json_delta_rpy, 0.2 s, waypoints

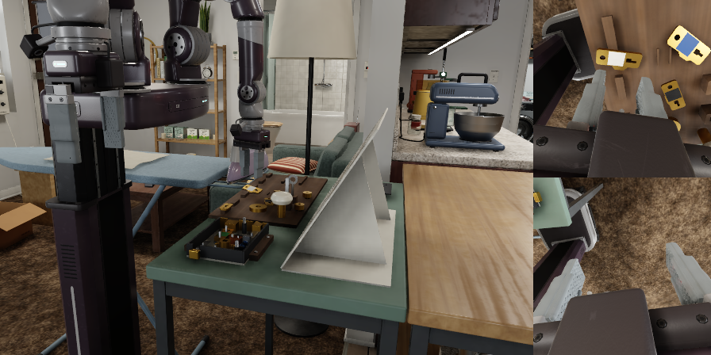R 189 -477 249, 1 1 -100, 0 -100 -1, 94. L 259 144 70, 0 0 -100, 91 -42 0, 37. Base. Camera 532 -983 352, -19 95 -25, 98 20 1

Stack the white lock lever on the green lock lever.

{"right": {"position": {"x": 0.5, "y": -0.4, "z": -0.2}, "rotation": {"roll": -0.6, "pitch": 0.4, "yaw": -0.1}}, "left": {"position": {"x": -0.6, "y": 12.1, "z": -8.8}, "rotation": {"roll": 0.1, "pitch": 0.3, "yaw": -0.5}}, "base": {"forward": 0.9, "left": 0.4, "turn_left": -0.1}}
